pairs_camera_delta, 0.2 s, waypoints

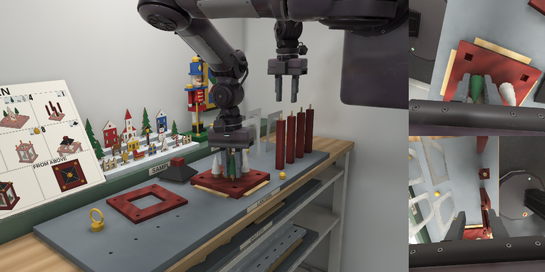R 256 -118 1054, 3 97 25, 76 14 -64, 40. L 76 97 902, 8 97 22, -90 -3 44, 24. Base. Camera 391, -3 -97 -26

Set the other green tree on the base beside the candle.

R: position x=+0 y=+0 z=+0 | L: position x=+1 y=+8 z=+2 rotation rx=+0.0 ry=+0.0 rz=+0.1 grip=-4 | base forward=+0 left=+0 turn_left=+0.0
